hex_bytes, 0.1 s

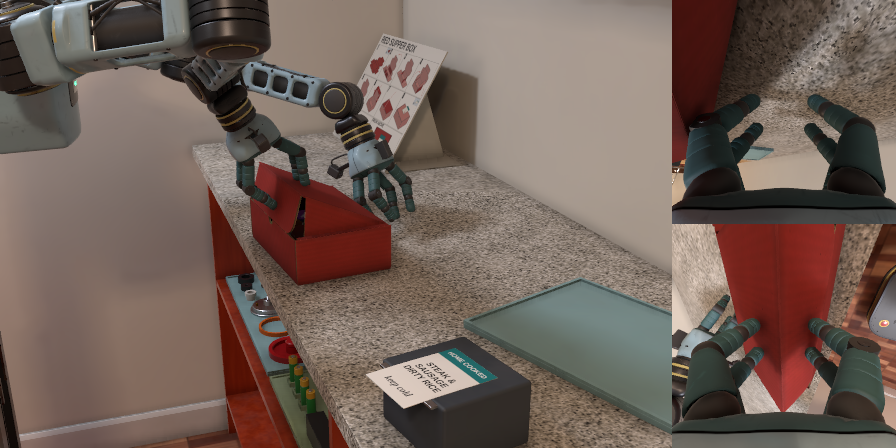R -98 384 1291, 45 88 18, -81 48 -32, 49, tips 19 -32 131, 19 33 131, -19 33 131, -19 -32 131. L 87 466 1387, 39 87 -30, 58 3 82, 48, tips 18 32 131, 19 -32 131, -19 -33 131, -19 32 131. Base. Camera 1389, -1 33 94, 100 3 0

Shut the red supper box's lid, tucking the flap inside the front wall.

8027E880D80080080091E800800800800800800800800800800800800800800800800800800909800800800800800800800800800800800800800800800
